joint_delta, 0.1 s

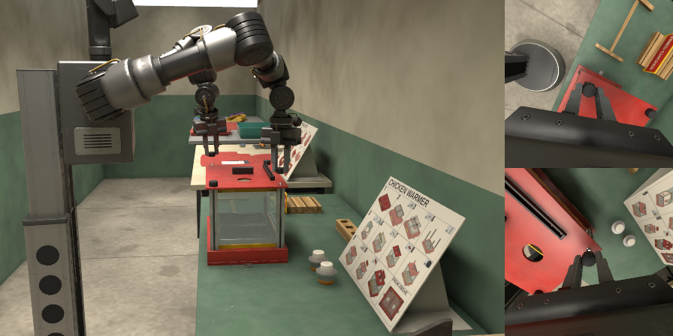R joints 114 16 -119 94 -67 21 -66, 555 -150 292, 0 0 -100, 79 -61 0, 24. L joints 120 17 -116 135 -71 9 120, 396 191 292, 8 18 -98, 99 12 10, 25. Torso joints 767. Base. Camera 172 -1459 566, 22 96 -20, 98 -22 0

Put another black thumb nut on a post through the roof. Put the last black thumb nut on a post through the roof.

R491499498498504493500477 L488496495498500487502477
